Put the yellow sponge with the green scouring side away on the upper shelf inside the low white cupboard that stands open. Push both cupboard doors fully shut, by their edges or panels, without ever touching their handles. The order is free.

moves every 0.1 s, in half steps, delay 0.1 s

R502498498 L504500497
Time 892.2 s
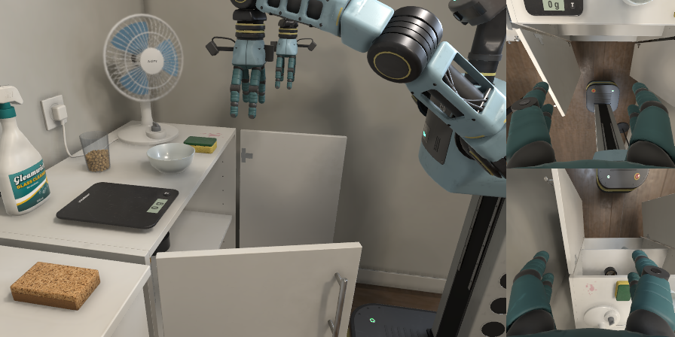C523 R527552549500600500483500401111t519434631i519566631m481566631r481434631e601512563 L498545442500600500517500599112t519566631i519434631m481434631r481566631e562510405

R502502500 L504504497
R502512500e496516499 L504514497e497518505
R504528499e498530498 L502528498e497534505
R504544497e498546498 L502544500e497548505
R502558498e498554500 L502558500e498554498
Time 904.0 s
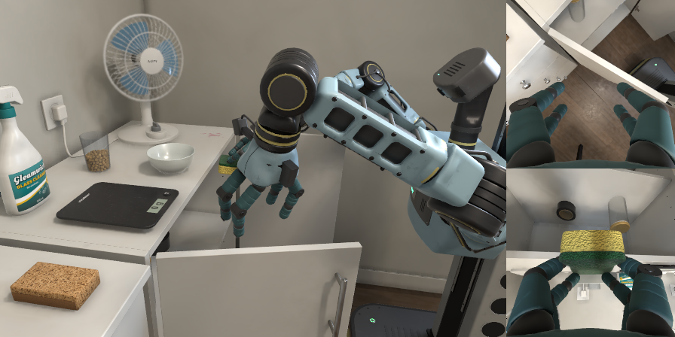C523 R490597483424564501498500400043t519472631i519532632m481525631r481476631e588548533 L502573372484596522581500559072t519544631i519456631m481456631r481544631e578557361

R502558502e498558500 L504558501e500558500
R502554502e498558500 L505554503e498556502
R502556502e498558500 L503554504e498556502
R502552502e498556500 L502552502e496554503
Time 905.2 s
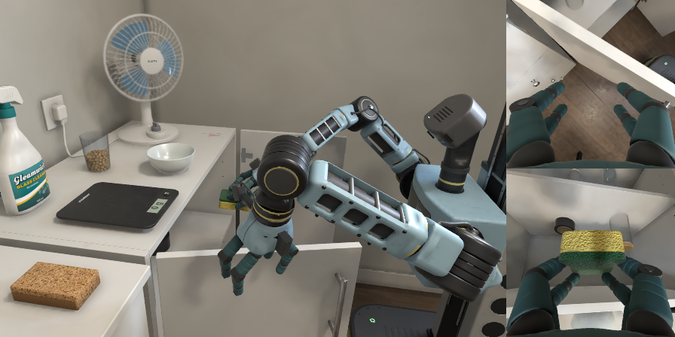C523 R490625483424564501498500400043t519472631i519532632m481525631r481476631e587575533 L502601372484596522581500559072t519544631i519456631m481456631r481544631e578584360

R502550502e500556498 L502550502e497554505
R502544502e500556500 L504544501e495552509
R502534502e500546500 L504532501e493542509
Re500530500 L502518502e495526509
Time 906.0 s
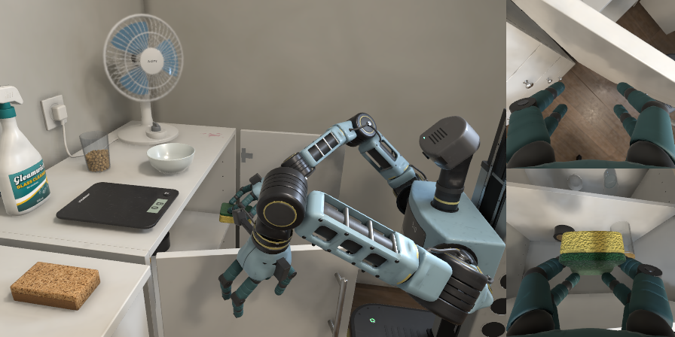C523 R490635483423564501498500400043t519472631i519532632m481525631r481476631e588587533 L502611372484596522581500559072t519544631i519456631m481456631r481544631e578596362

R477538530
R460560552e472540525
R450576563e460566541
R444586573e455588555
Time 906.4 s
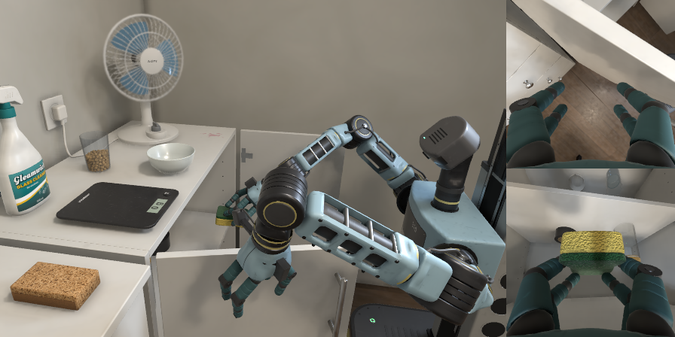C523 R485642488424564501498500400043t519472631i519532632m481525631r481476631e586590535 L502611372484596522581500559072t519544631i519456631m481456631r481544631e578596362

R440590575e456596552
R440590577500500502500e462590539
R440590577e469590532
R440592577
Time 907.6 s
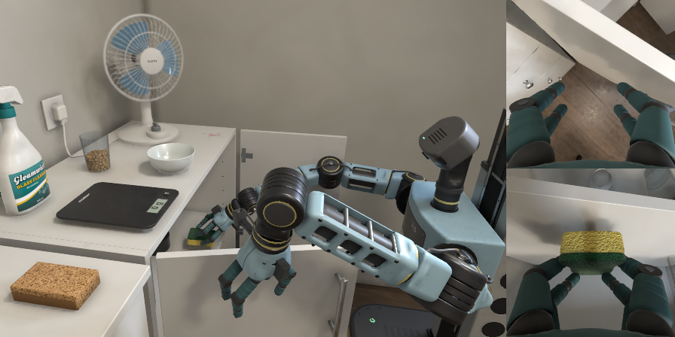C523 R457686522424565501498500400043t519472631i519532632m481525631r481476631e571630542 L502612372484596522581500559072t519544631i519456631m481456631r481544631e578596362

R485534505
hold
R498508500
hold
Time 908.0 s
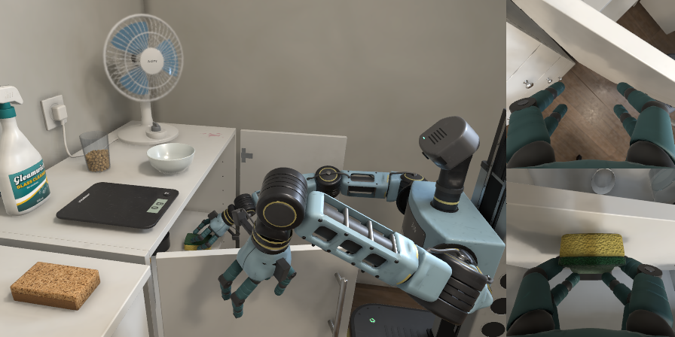C523 R454691523423564501498500400043t519472631i519532632m481525631r481476631e569637537 L502612372484596522581500559072t519544631i519456631m481456631r481544631e578596362

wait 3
Rt500504500m500501500
Rt500499500i500498499m500505500r500494501
Rt500489500i500507500m500514501r500485501
Rt500484499i500512499m500519500r500480500
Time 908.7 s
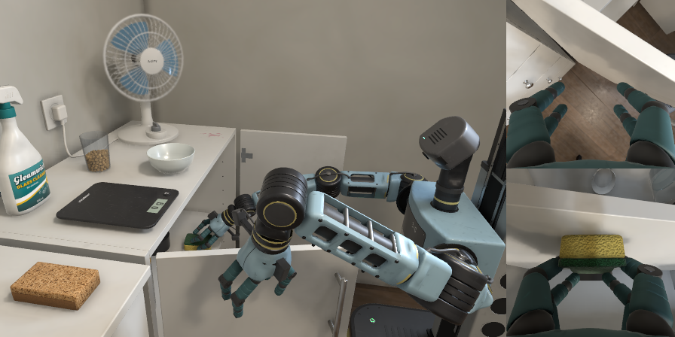C523 R454691523423564501498500400045t519471632i519533632m481526631r481475631e569638536 L502612372484596522581500559072t519544631i519456631m481456631r481544631e578596362

Rt500486499i500512499m500516500
Rt500490499i500509499
Rt500496500i500504500
Rt500499500i500501500r500498500
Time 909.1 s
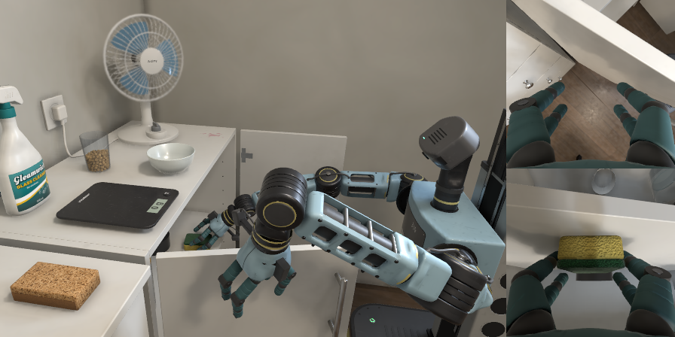C523 R454691524423564501498500400074t519455631i519545631m481543631r481456631e569638536 L502612372484596522581500559072t519544631i519456631m481456631r481544631e578596362

R504494499t500501500
R514474500
R528452497
R544428486
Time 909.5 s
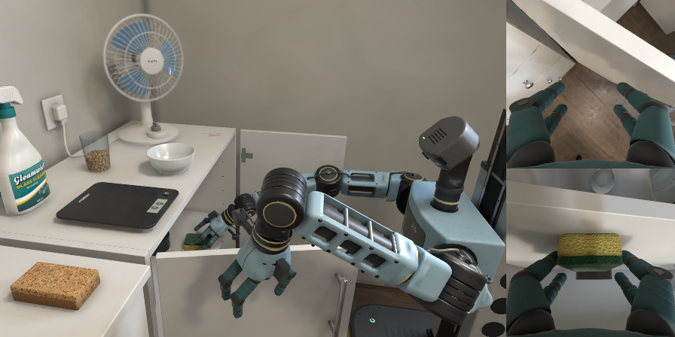C523 R454690523423564501498500400076t519454631i519546631m481545631r481455631e569637537 L502612372484596522581500559072t519544631i519456631m481456631r481544631e578596362

R557418468
R567418442e524414534
R573426418e522430523
R577430404e516446511
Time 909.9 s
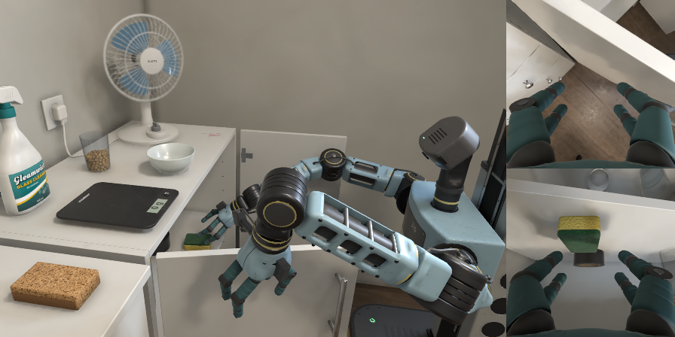C523 R463677517423564501498500400076t519454631i519546631m481545631r481455631e573624546 L502612372484596522581500559072t519544631i519456631m481456631r481544631e578596362

R578432397
R577430395
R575428394
R574420400
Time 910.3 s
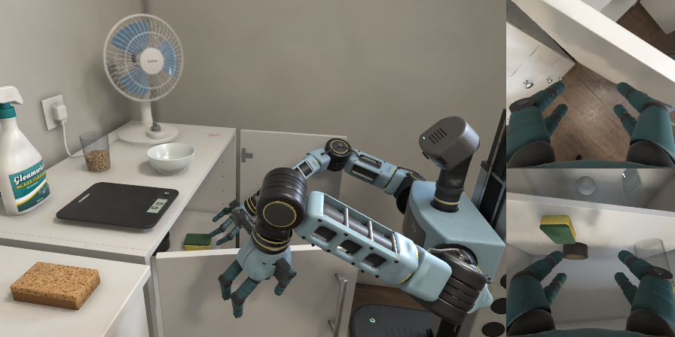C523 R475666501423564502498500400076t519454631i519546631m481545631r481455631e576615547 L502612372484596522581500559072t519544631i519456631m481456631r481544631e578596362

R570408411e512444474
R561390431e518440477
R552378448e523440480
R543366468e526444487
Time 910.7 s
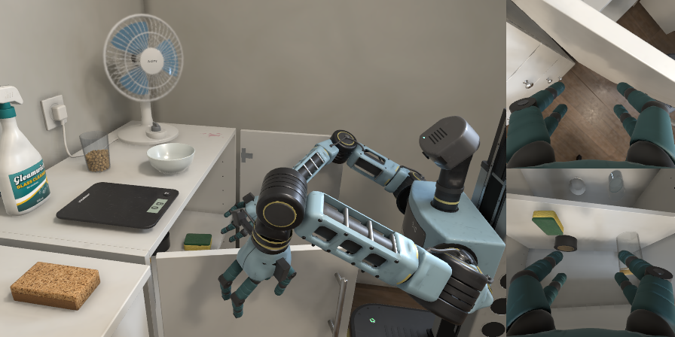C523 R486651487423564502498500400076t519454631i519546631m481545631r481455631e578606544 L502612372484596522581500559072t519544631i519456631m481456631r481544631e578596362

R538362487
R541362511500502498500
R547370535499506496500
R557384559499510496500
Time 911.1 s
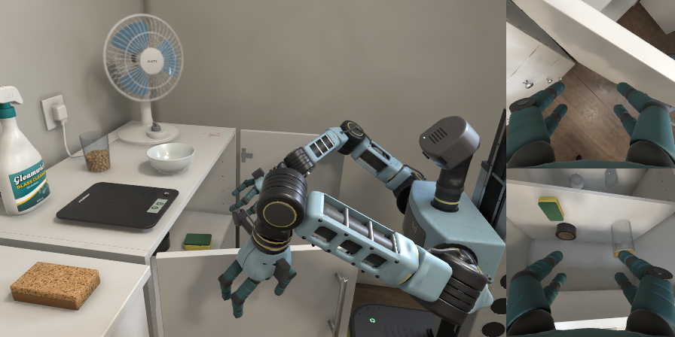C523 R492629486423564502498500400076t519454631i519546631m481545631r481455631e583597543 L502612372484596522581500559072t519544631i519456631m481456631r481544631e578596362

R564400578499512494500
R569418594499514494500
R573432605497516492500e564482562
R574440611497518492500
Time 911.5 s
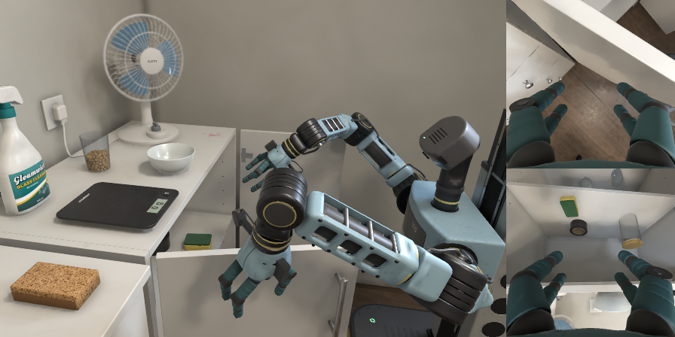C523 R502613498425566506491499400076t519454631i519546631m481545631r481455631e591592550 L502612372484596522581500559072t519544631i519456631m481456631r481544631e578596362

R577444615499518492500
R577446615499518492500
R575446615499518492500
R575446615499518492500
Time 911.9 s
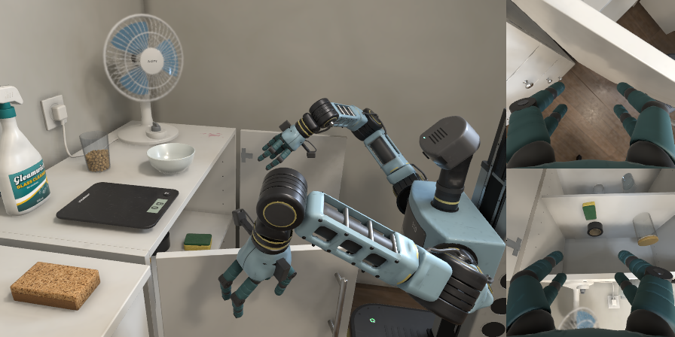C523 R515604516429569512482498402076t519454631i519546631m481545631r481455631e602591561 L502612372484596522581500559072t519544631i519456631m481456631r481544631e578596362

R575446615498518490500
R571450618498520490500e557508537
R566454623499520492500
R559462630499520492500
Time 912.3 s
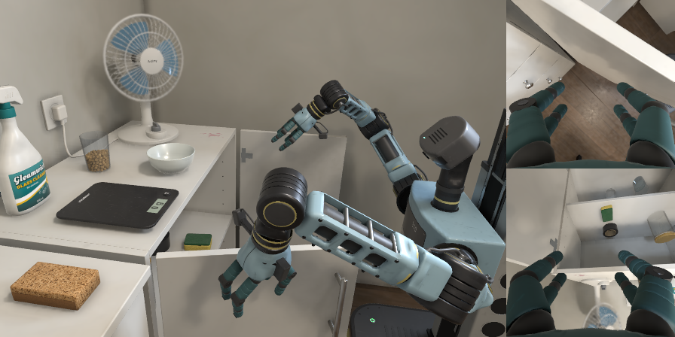C523 R526595535433572518472498404076t519454631i519546631m481545631r481455631e612592569 L502612372484596522581500559072t519544631i519456631m481456631r481544631e577596362

R552470635499520492500
R540480639497520492500
R533490642499518492500
R525496644499518492500
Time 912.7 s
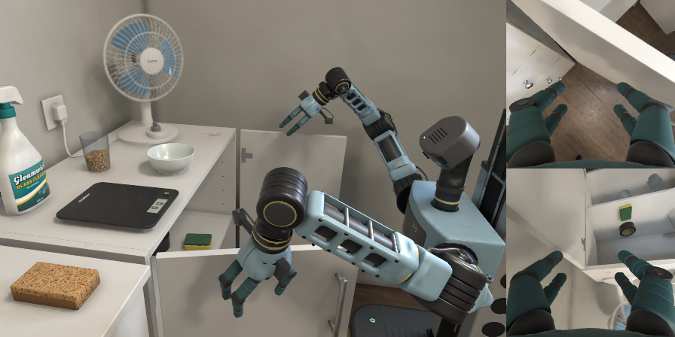C523 R534590556438575523463498407076t519454631i519546631m481545631r481455631e619596574 L502612373484596522581500559072t519544631i519456631m481456631r481544631e577596362

R523498646499518492500e519518517
R521500647499520492500e516512511
R521504645499520492500
R519526635499520492500
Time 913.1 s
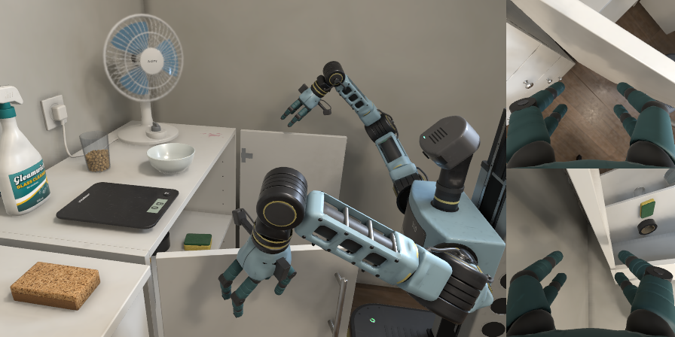C523 R538590580444578527454498411076t519454631i519546631m481545631r481455631e623599578 L502611373484596522581500559072t519544631i519456631m481456631r481544631e577596362

R516552617499518494500
R512586583501514494500
R507608550501512496500
R504608522
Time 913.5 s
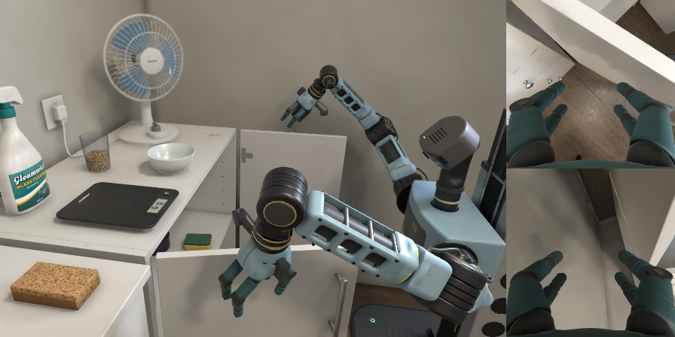C523 R540599598450580531446499416076t519454631i519546631m481545631r481455631e625604581 L502611373484596522581500559072t519544631i519456631m481456631r481544631e578596362

R501592508
R502560502500502498500
hold
hold
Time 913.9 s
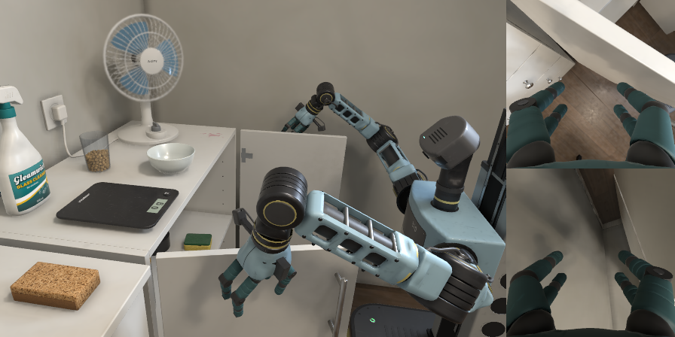C523 R541613599451581533444500417076t519454631i519546631m481545631r481455631e629613585 L502611373484596522581500559072t519544631i519456631m481456631r481544631e577596362

R502502500
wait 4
R502498498
hold
hold
R499498484 L500500514
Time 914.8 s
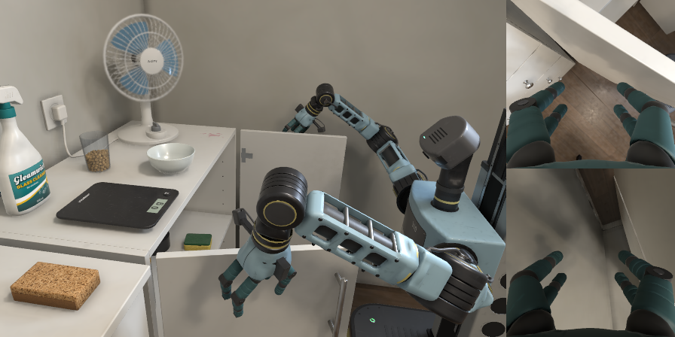C523 R541614599452581533444500417076t519454631i519546631m481545631r481455631e629614585 L502611373484596522581500559072t519544631i519456631m481456631r481544631e577596362

R498498468 L499502529500498500500
R503498449500496500500 L501502542502496502500
R509498434500494500500 L507500550503492504500
R515498410498488498500e506490497 L517500564507484505500
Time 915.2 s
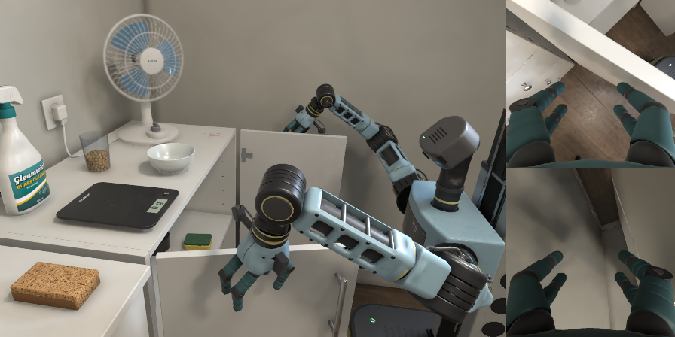C523 R541614594451581533445500417076t519454631i519546631m481545631r481455631e629614585 L502612377484596522580500560072t519544631i519456631m481456631r481544631e578596362

R515498390498484498500 L522500581509478507500e522512474
R510496370497480496500 L523502598512470508500
R499498364497478496500 L519502608512466510500
R484498363497478496500 L508502616512464512500e501504496
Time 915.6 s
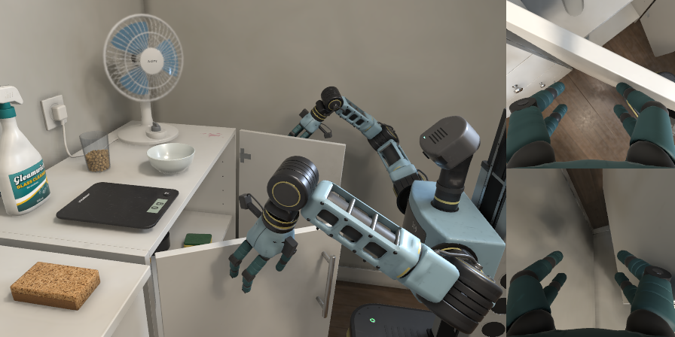C523 R542614576450582528452500412074t519454631i519545631m481545631r481455631e629612584 L504612390477595523571500570071t518543631i519456631m481456631r481544631e581597358

R472500365497478496500 L498502620512466512500
R459500369497478496500 L486502620511466514500
R445500371497478496500e440446458 L476502618511466514500
R432498380497478496500 L463502614511468514500
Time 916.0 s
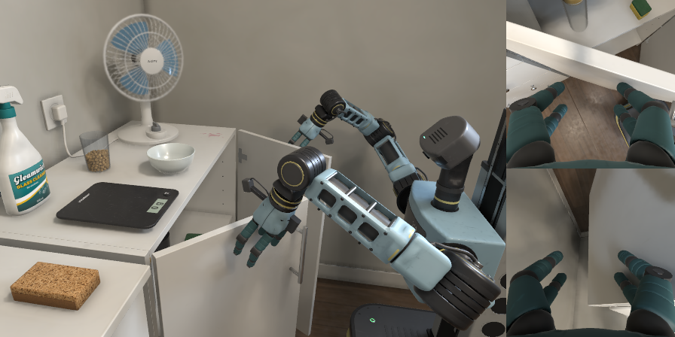C523 R537614554449583521462500407075t519454631i519546631m481544631r481455631e623605581 L503613410466591522556501583071t518544631i519456631m481456631r481544631e580596359

R419498386498478498500m500503499 L456502609508468513500
R409498396498478498500 L448502598508470513500
R400498406498478498500m500502500 L443502591506472513500
R395498419500478498500 L441500579506476513500
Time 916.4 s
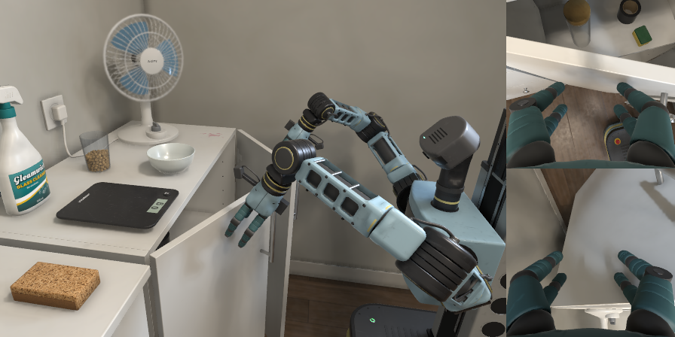C523 R524614536449585514474500404075t519454631i519546631m481545631r481455631e611597572 L496613427456588519540500592072t519544631i519456631m481456631r481544631e576591369

R391498434500480500500 L439500569504478511500
R391498448500482500500 L441500559504480511500
R398498461498484500500 L445500548504480510500
R406498472498486500500 L449500535502484510500
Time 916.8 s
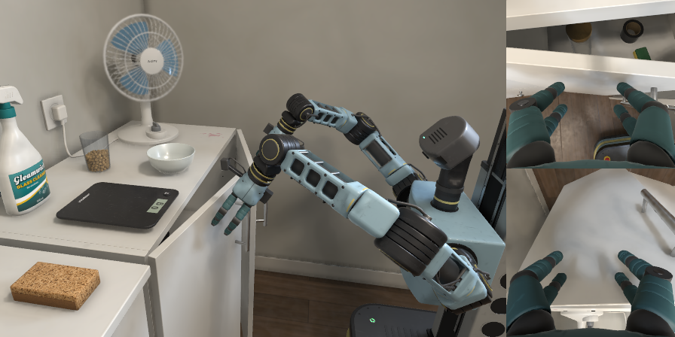C523 R506614525449586509484501401075t519454631i519546631m481545631r481455631e597594559 L486613438449585515528500596072t519544631i519456631m481456631r481544631e570589381

R416498482500488502500 L453500524501486508500
R432498492500492502500 L458500517501488508500
R447498497500492502500 L464500514501490506500
R460498501 L471498511501492506500
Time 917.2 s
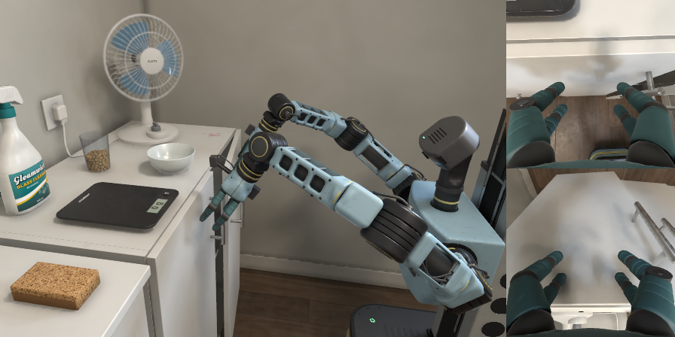C523 R493614521449586505491500400075t519454631i519546631m481545631r481455631e587595548 L478614443445583511520500598072t519544631i519456631m481456631r481544631e566589389

R474496502500494502500 L481496507501494504500
R506488499 L508488501e509490503
R541476493 L541478493
R577464489 L579464486
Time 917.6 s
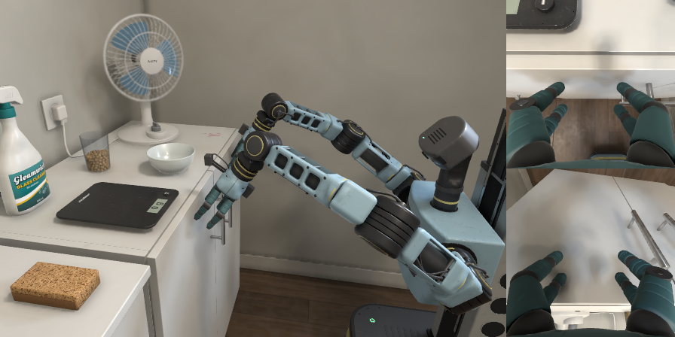C523 R490613521449586503494500400075t519454631i519546631m481545631r481455631e583597543 L476613444443582510517500599072t519544631i519456631m481456631r481544631e565590393

R599458485e556470551 L601458483
R597460485 L599460483
R585466487 L583468486
R556480492 L555478490
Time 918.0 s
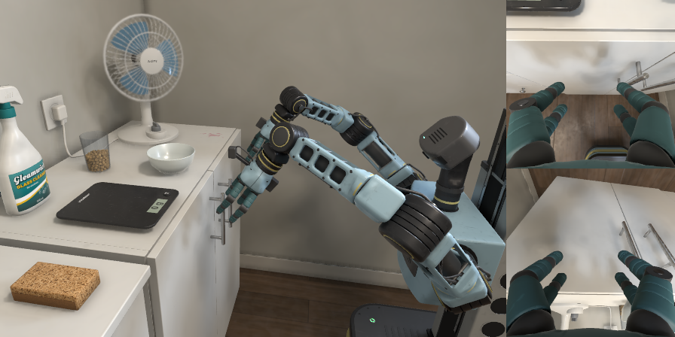C523 R504607519448585503494500400075t519454631i519546631m481545631r481455631e592592551 L490607441442581510517500599072t519544631i519456631m481456631r481544631e573585384

hold
R510496498
hold
hold
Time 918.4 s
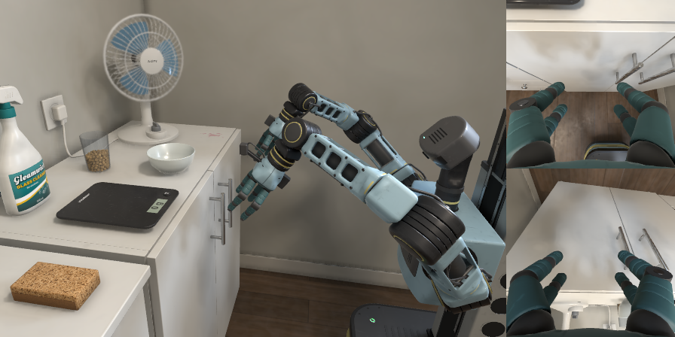C523 R509605518448586503494500400075t519454631i519546631m481545631r481455631e595591554 L495605440443581510517500599072t519544631i519456631m481456631r481544631e576583381

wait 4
L502500498
hold
hold
hold
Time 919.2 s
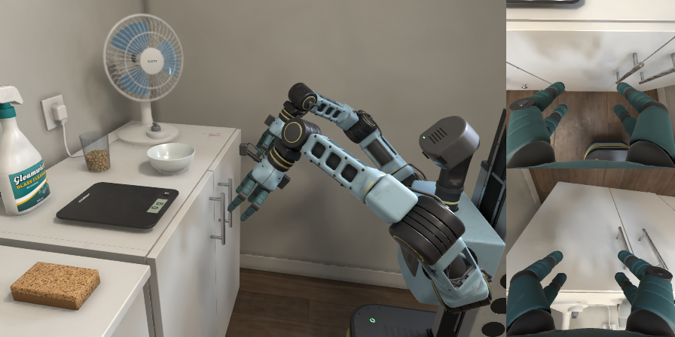C523 R509605518449586503494500400075t519454631i519546631m481545631r481455631e595591554 L495605440443581510517500599072t519544631i519456631m481456631r481544631e576584381

hold
hold
hold
hold
